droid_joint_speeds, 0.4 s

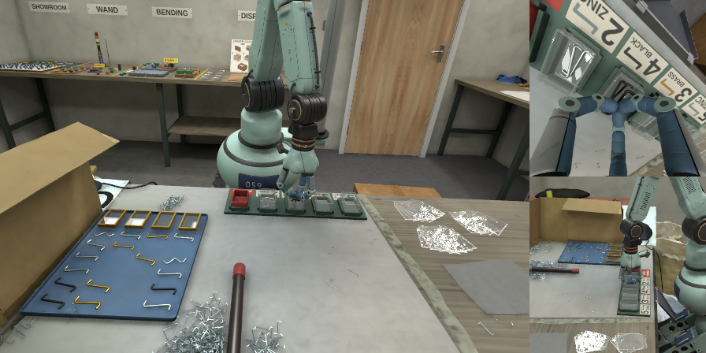R joints -22 9 141 -12 21 -63, 252 112 41, -1 -1 -100, -12 99 -1, 1, tips 0 -9 133, 7 5 133, -6 5 133. Torso joints 168. Base. Camera 1017 14 488, -89 1 -45, -1 100 4

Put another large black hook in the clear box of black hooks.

[0.00, 0.01, 0.00, -0.01, -0.01, 0.01, 1.00, 0.000, 0.000, 0.000, 0.000, 0.000, 0.000, 0.000, 0.000, 0.000, 0.000, 0.000, 0.000, 0.000]
